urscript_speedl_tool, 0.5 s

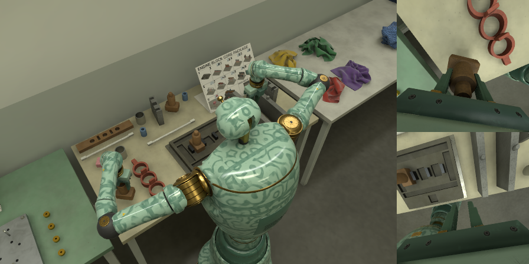R 232 1112 1144, -1 100 0, 82 1 57, 24. L -407 1265 767, 0 100 0, 99 0 -13, 48. Base. Camera 2221, -3 76 65, 100 4 0

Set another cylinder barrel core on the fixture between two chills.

speedl(in_tool([0.000, 0.000, 0.000, 0.00, 0.00, 0.00]), a=5) # right
rq_move(198) # right
speedl(in_tool([0.087, 0.115, -0.192, 0.01, 0.00, 0.15]), a=5) # left
rq_move(173) # left
set_base([0.000, 0.000, 0.000])
